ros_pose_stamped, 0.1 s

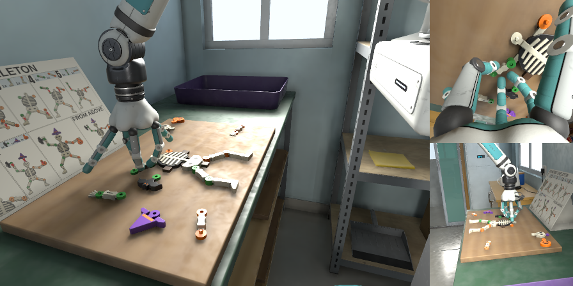R 634 69 47, 0 0 -100, -91 41 0, 22, tips 0 -19 147, 111 -36 131, 11 16 147, -11 15 147, -110 -36 132. Base. Camera 270 527 325, 33 -86 -39, -94 -35 -4
pose: {position: {x: 0.6342, y: 0.0687, z: 0.0471}, orientation: {x: 0.544, y: -0.839, z: 0.002, w: 0.001}}
gripper: {position: 0.0224}
thumb: {thumb_x: 0.0000, thumb_y: -0.0192, thumb_z: 0.1471}
index: {index_x: 0.1106, index_y: -0.0358, index_z: 0.1311}
middle: {middle_x: 0.0114, middle_y: 0.0156, middle_z: 0.1469}
ring: {ring_x: -0.0111, ring_y: 0.0155, ring_z: 0.1470}
little: {little_x: -0.1097, little_y: -0.0356, little_z: 0.1322}
base: {forward: 0.0000, left: 0.0000, turn_left: 0.000}

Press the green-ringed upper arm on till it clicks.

pose: {position: {x: 0.6169, y: 0.0609, z: 0.0550}, orientation: {x: 0.503, y: -0.864, z: 0.002, w: 0.002}}
gripper: {position: 0.0227}
thumb: {thumb_x: 0.0000, thumb_y: -0.0193, thumb_z: 0.1471}
index: {index_x: 0.1123, index_y: -0.0367, index_z: 0.1299}
middle: {middle_x: 0.0118, middle_y: 0.0155, middle_z: 0.1469}
ring: {ring_x: -0.0115, ring_y: 0.0157, ring_z: 0.1472}
little: {little_x: -0.1126, little_y: -0.0362, little_z: 0.1291}
